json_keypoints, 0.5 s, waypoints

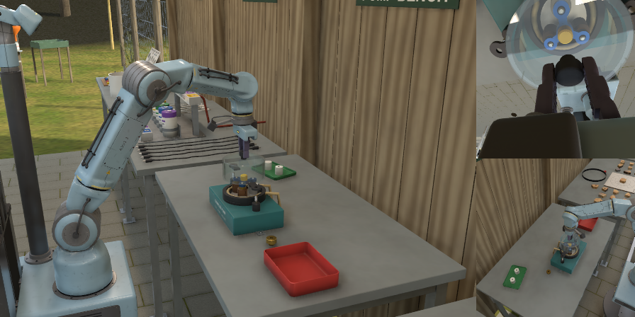R 561 126 209, 0 0 -100, 1 -100 0, 27. Base. Camera 91 -1230 671, 30 90 -32, 95 -32 -1
{"arm": {"points": [561.1, 126.6, 328.6, 560.5, 149.8, 208.5, 560.8, 103.1, 208.6]}, "base": [0.0, 0.0, 0.000]}

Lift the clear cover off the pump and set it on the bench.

{"arm": {"points": [544.8, 177.3, 363.3, 546.5, 196.4, 243.3, 542.3, 158.2, 243.4]}}
